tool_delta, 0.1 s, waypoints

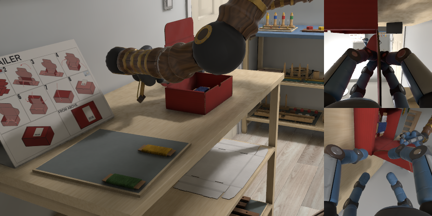R 193 335 1612, -53 48 -70, -69 -73 1, 65, tips 0 -43 179, 43 -1 179, 1 42 179, -42 0 179. L 1 340 1373, 48 31 82, -73 67 17, 2, tips 0 10 176, 11 -1 176, 1 -11 176, -10 0 177. Base. Camera 485, -2 33 94, 100 5 0

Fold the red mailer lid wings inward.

R475534526491519516501t500500500i500500500m500500500r500500500 L501500499500500500498t500474480i466506473m495534473r537497470 B500500500
